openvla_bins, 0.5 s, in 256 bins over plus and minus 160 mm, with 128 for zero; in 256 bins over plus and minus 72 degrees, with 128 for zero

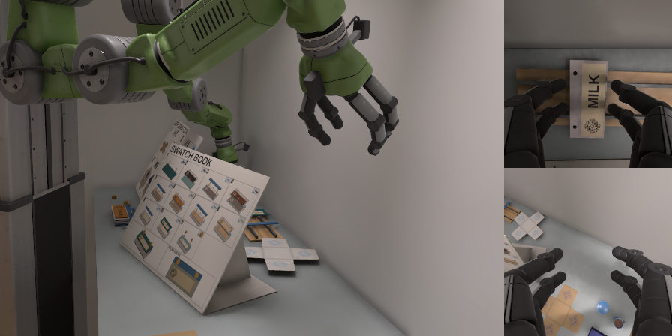R 148 -50 690, 37 69 62, 73 19 -66, 63, tips 18 -40 147, 18 40 147, -18 40 147, -18 -40 147. L -71 61 1740, 18 94 29, 29 23 -93, 57, tips 18 37 147, 18 -36 147, -18 -36 147, -18 36 147. Base. Camera 496, 6 -97 -22

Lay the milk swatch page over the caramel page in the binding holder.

128 128 128 128 128 128 130 128 128 128 128 128 128 128 128 128 128 128 128 127 134 129 128 128 128 115 128 128 128 128 128 128 128 128 128 128 128 128 128 128 128
